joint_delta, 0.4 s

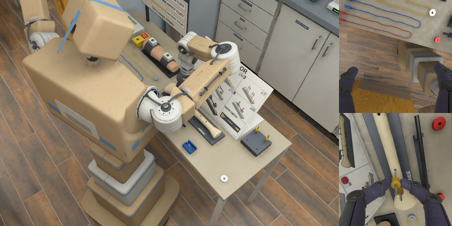R joints 99 14 -111 99 -69 6 30, 372 -135 118, 0 2 -100, -82 57 1, 10, tips 0 -13 146, 0 14 146. L joints 146 41 -118 127 -75 39 -100, 299 283 326, 0 0 -100, 0 -100 0, 126, tips 0 75 146, 0 -74 147. Torso joints 590. Base. Camera -402 -587 1215, 47 33 -82, 57 -82 0

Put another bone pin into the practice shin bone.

R478496489487513481491490t500512495i500482492
